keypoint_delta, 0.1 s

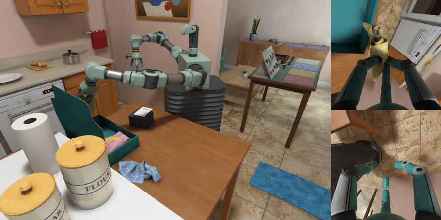R -251 527 1639, 2 98 -18, -13 18 97, 45, tips 0 -31 147, 26 16 147, -26 15 147. L -472 501 1007, -47 83 31, -87 -37 -31, 0, tips 0 4 146, 8 -9 148, -7 -2 148. Base. Camera 710, -1 50 87, 100 1 0

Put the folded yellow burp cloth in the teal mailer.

R500500500501499496499501504t500500500i501500500m500500500 L484522496444458504518494547t500470477i464525464m537520463 B500500500
